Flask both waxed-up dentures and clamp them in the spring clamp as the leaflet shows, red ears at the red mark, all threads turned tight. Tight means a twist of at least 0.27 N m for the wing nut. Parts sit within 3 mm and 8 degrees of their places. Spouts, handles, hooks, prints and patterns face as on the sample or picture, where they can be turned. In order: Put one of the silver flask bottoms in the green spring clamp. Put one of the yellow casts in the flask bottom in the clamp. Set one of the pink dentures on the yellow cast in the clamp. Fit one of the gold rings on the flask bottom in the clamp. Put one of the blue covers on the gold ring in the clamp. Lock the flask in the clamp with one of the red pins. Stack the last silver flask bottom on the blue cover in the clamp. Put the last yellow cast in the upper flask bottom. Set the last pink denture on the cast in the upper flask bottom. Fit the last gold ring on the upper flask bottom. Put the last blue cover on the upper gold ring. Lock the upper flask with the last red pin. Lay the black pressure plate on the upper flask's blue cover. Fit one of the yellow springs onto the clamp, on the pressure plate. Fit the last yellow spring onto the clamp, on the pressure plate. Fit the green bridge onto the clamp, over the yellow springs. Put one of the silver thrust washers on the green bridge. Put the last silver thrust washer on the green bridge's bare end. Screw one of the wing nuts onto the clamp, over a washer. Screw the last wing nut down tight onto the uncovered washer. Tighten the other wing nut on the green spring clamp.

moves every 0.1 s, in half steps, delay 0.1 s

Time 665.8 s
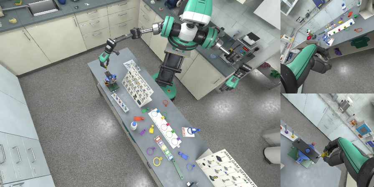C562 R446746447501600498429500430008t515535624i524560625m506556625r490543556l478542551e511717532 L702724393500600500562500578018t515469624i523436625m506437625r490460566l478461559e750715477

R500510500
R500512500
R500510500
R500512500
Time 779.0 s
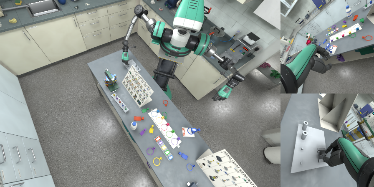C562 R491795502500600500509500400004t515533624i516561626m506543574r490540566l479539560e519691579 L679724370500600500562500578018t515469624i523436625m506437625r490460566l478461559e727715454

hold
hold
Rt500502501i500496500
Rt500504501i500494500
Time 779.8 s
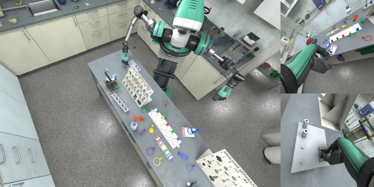C562 R491796502500600500509500400000t515538625i516555626m506543574r490540566l479539560e518692579 L678724370500600500562500578018t515469624i523436625m506437625r490460566l478461559e727715454

Rt501505498i501493498m500500499l500500499
Rt501508496i501492497m500500497r500500497l500500497
Rt501510497i501494498
R500498500t501509497i501495498m500500497r500500497l501500497
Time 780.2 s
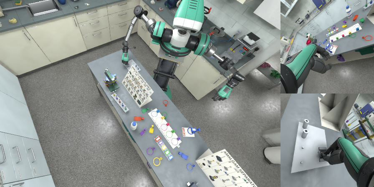C562 R491796502500600500509500400000t515537625i517551626m506544573r490540565l479539559e518692579 L679724370500600500562500578018t515469624i523436625m506437625r490460566l478461559e727715454

R500486498i501496498m500500497r500500497l501501498
R498470498
R495454490500502500500i500497498m500500497r500500497l500500498
R491442479500504500500
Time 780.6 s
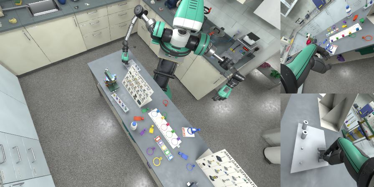C562 R491794502500600500509500400000t515537625i517550625m506544569r490540561l479540555e519691579 L678724370500600500562500578018t515469624i523436625m506437625r490460566l478461559e727715454

R483432459500506500500m500500497r500501498l500500498
R472426438502510500500
R463424419502512500500
R460422411500514500500t502509497m500501499r499501499l500501499
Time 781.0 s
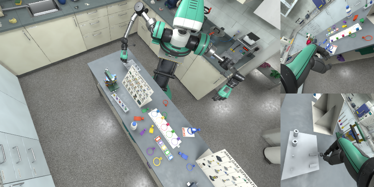C562 R487778492500600501503501400000t515537625i517550625m506544566r490540559l479540553e515680574 L679724370500600500562500578018t515469624i523436625m506437625r490460566l478461559e727715454

R458422407500518502500
R458422407502522502500
R458424405502528502500r500501499
R460426401502534502500
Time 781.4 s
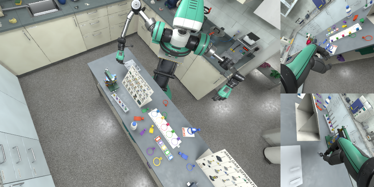C562 R479765475499600503492503400000t515536625i517550625m506545565r490541558l478541553e508673565 L678724370500600500562500578018t515469624i523436625m506437625r490460566l478461559e727715454

R461430397502538502500
R461434395502536502500
R461440391502530502500
R461446389500522502500
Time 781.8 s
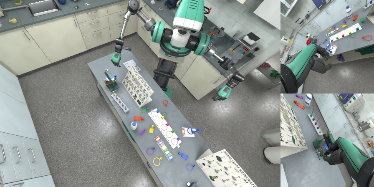C562 R471751455499600506467505406000t515536624i517550625m506545565r490542557l478541552e500666549 L679724370500600500562500578018t515469624i523436625m506437625r490460566l478461559e727715454

R463458393
R468468400
R475484418
R480498445500502502500
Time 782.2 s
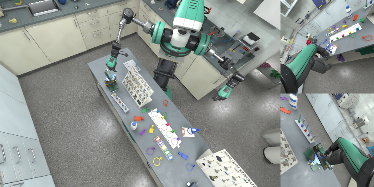C562 R464742433499600506458505409000t515536624i517550625m506545565r490542557l478541552e489681535 L679724370500600500562500578018t515469624i523436625m506437625r490460566l478461559e727715454

R480508461
R490514469
R499516480
R502514494
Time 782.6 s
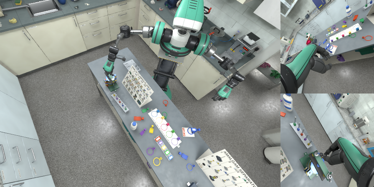C562 R459744424499600507456506410000t515536624i517550625m506545565r490542557l478541552e486711524 L678724370500600500562500578018t515469624i523436625m506437625r490460566l478461559e727715454

R502508500498500500500
hold
Rt503510497i501498499
hold
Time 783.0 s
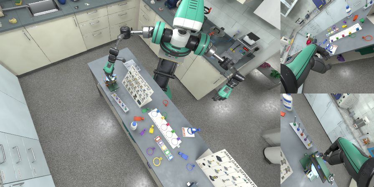C562 R460746423499600506456505410000t515536624i517550625m506545565r490542557l478541552e486711524 L679724370500600500562500578018t515469624i523436625m506437625r490460566l478461559e727715454

hold
hold
hold
hold
hold
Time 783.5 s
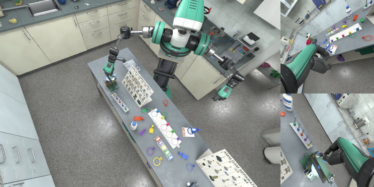C562 R460746423499600506457505410000t516536625i517550625m506545565r490542557l478541552e486711524 L678724370500600500562500578018t515469624i523436625m506437625r490460566l478461559e727715454

hold
R500502500494500500500
R500504498488500501500
R500504498486500501500
R500502498488500501500e499474518
